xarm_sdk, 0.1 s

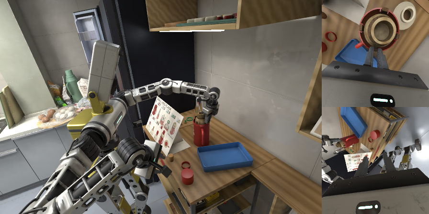R 343 -240 1167, 21 55 -81, -29 -76 -59, 42. L 583 260 1026, -15 15 -98, 70 71 0, 12. Base. Camera 453 -672 1630, -16 88 -46, 99 11 -12
right.set_servo_cartesian([343.4, -239.9, 1167.2, -144.1, 0.1, -20.7])
right.set_gripper_position(321)
left.set_servo_cartesian([582.9, 259.7, 1026.4, 180.0, -12.1, 135.3])
left.set_gripper_position(90)
base.move(0.0, 0.0, 0.0)

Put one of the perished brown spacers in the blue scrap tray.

right.set_servo_cartesian([343.5, -239.9, 1167.2, -144.1, 0.1, -20.7])
left.set_servo_cartesian([582.9, 259.7, 1042.4, 180.1, -12.0, 135.3])
left.set_gripper_position(4)
